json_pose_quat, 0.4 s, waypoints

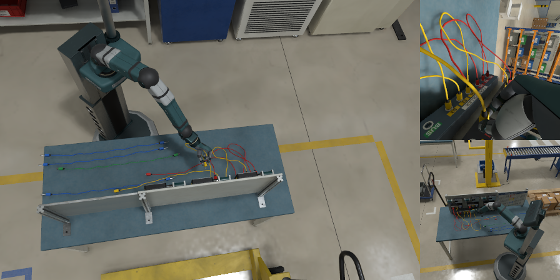R 790 -33 1107, 54 -58 -61, 64 75 -15, 0, tips 14 37 123, 16 58 125, 7 45 63. Base. Camera 983 -561 2802, -14 36 -92, 80 60 11
{"arm": {"position": [0.790, -0.033, 1.107], "rotation": [0.385, 0.280, 0.854, -0.212], "gripper": 0.000, "thumb": [0.014, 0.037, 0.123], "index": [0.016, 0.058, 0.125], "middle": [0.007, 0.045, 0.063]}, "base": [0.000, 0.000, 0.000]}

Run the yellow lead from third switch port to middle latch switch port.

{"arm": {"position": [0.830, -0.071, 1.082], "rotation": [0.387, 0.302, 0.843, -0.219], "thumb": [0.021, 0.068, 0.108], "index": [0.023, 0.025, 0.107]}}
